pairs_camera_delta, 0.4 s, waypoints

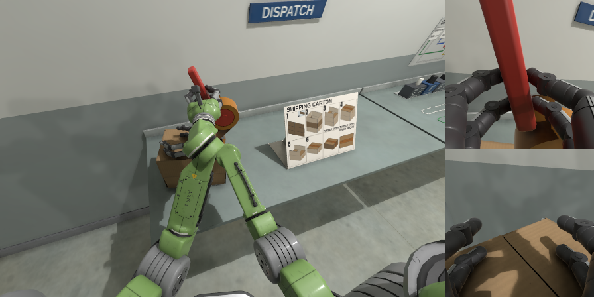R -199 -38 705, -86 -25 45, 49 -62 61, 80, tips 18 -48 146, 18 48 147, -18 50 146, -18 -48 146. L -60 -179 582, -6 -70 71, 98 -16 -7, 16, tips 19 12 145, 18 -20 146, -18 -12 146, -18 21 147. Base. Camera 695, 0 -70 -71

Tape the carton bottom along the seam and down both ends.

R: position x=+0 y=+11 z=+11 rotation rx=-0.7 ry=+0.8 rz=-1.1 grip=-1 thumb thumb_x=+0 thumb_y=-1 thumb_z=+0 index index_x=+0 index_y=+0 index_z=+0 middle middle_x=+0 middle_y=+6 middle_z=+0 ring ring_x=+0 ring_y=-5 ring_z=+0 | L: position x=-20 y=+6 z=+8 rotation rx=-0.1 ry=+1.1 rz=-1.0 grip=-15 thumb thumb_x=-1 thumb_y=-19 thumb_z=-9 index index_x=+0 index_y=+38 index_z=-21 middle middle_x=+0 middle_y=+25 middle_z=-13 ring ring_x=+0 ring_y=-43 ring_z=-25 | base forward=+0 left=+0 turn_left=+0.0
